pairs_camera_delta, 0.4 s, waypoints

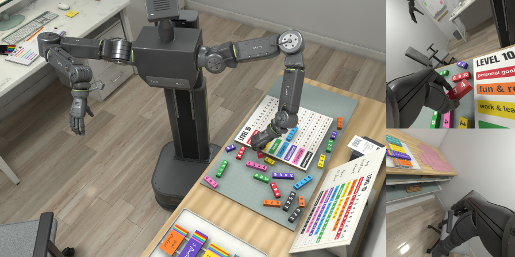R -426 -19 1422, 7 66 75, -21 74 -64, 81, tips 13 -10 103, 18 89 104, 3 90 105, -11 90 102, -24 88 86. L 279 85 1508, 8 67 74, 99 -11 -1, 7, tips 13 -26 104, 13 -54 105, 5 -37 59, -8 -30 53, -17 -33 48. Base. Camera 2099, -8 -66 -75

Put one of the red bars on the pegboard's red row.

R: position x=+0 y=+0 z=+0 rotation rx=-0.1 ry=+0.0 rz=+0.0 thumb thumb_x=+0 thumb_y=+0 thumb_z=+0 | L: position x=+30 y=-93 z=+83 rotation rx=+2.8 ry=+17.0 rz=+19.0 grip=-7 thumb thumb_x=+0 thumb_y=-7 thumb_z=-2 index index_x=+1 index_y=+6 index_z=-2 middle middle_x=+0 middle_y=+0 middle_z=+0 ring ring_x=+0 ring_y=+0 ring_z=+0 little little_x=+0 little_y=+0 little_z=+1 | base forward=+0 left=+0 turn_left=+0.0
